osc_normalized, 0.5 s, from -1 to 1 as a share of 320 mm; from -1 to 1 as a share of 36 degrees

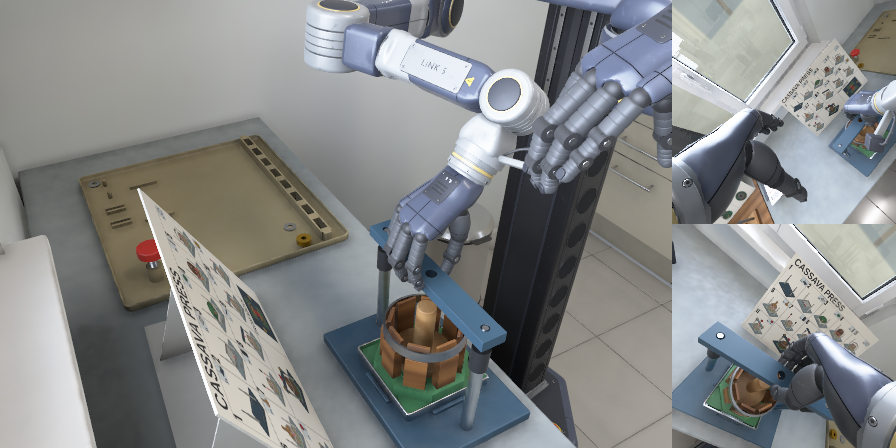R 434 186 211, 0 0 -100, 99 -13 0, 31, tips 16 24 124, 22 70 126, 4 70 125, -12 70 121, -28 66 109. L 446 374 471, 0 0 -100, -88 48 0, 96, tips 15 12 123, 21 -106 124, 4 -106 125, -13 -107 122, -28 -104 102. Base. Camera 887 595 725, -48 -65 -59, -80 59 -1

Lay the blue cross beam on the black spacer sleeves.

[0.001, 0.000, -0.025, 0.000, 0.000, 0.000, 0.66, 0.000, 0.000, 0.000, 0.000, 0.000, 0.000, 0.000, 0.000, 0.000, 0.000, 0.000, 0.000, 0.000, 0.000, 0.000, 0.000, 0.000, 0.000, 0.000, 0.000, 0.000, -1.00, 0.000, 0.000, 0.000, 0.000, 0.000, 0.000, 0.000, 0.000, 0.000, 0.000, 0.000, 0.000, 0.000, 0.000, 0.000, 0.000, 0.000, 0.000]
